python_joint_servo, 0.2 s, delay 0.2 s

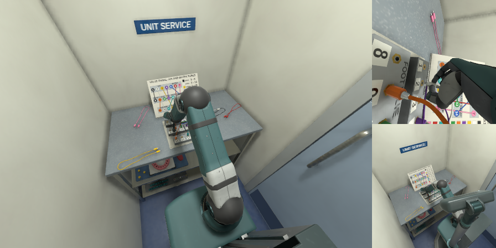R joints -4 42 104 -20 -55, 714 22 60, 47 -46 -75, 72 70 2, 1, tips 18 33 107, 19 55 109, 7 44 65. Torso joints 639. Base. Head -19 47. Camera 15 147 740, 65 -22 -73, -32 -95 0
arm.servo_j([-0.062, 0.738, 1.812, -0.346, -0.952])
arm.gripper.move(0.001)
arm.move_thumb(0.018, 0.033, 0.107)
arm.move_index(0.019, 0.055, 0.109)
arm.move_middle(0.007, 0.044, 0.065)
torso.move(0.639)
base.move(0.000, 0.000, 0.000)
head.move(-0.327, 0.820)

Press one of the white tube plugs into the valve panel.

arm.servo_j([-0.058, 0.744, 1.793, -0.305, -0.918])
arm.gripper.move(0.000)
arm.move_thumb(0.018, 0.037, 0.105)
arm.move_index(0.020, 0.049, 0.106)
